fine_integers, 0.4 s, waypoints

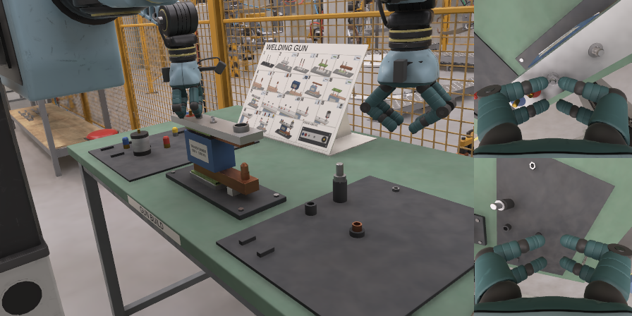R 461 -384 165, 0 0 -100, 32 -95 0, 18, tips 19 -17 109, 19 17 109, -19 17 109, -19 -16 109. L 317 69 147, 0 0 -100, -59 -81 0, 11, tips 19 14 109, 19 -14 109, -19 -13 108, -19 12 108. Base. Camera -129 -778 381, 52 79 -33, 81 -58 -9
46059,-38368,16549,-30993,-5059,-22,1764,1886,-1715,10910,1857,1669,10920,-1857,1726,10932,-1857,-1650,10910,31727,6855,14671,-29839,9771,-2,1118,1856,1381,10909,1857,-1357,10883,-1857,-1280,10838,-1857,1236,10797,0,0,0

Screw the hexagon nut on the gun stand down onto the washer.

46068,-38383,16505,-30994,-5061,-17,1793,1886,-1730,10918,1857,1690,10952,-1857,1720,10963,-1857,-1684,10941,31566,4984,14674,-30774,-6137,-24,1102,1856,1408,10932,1857,-1321,10916,-1857,-1385,10873,-1857,1364,10859,4,-5,1
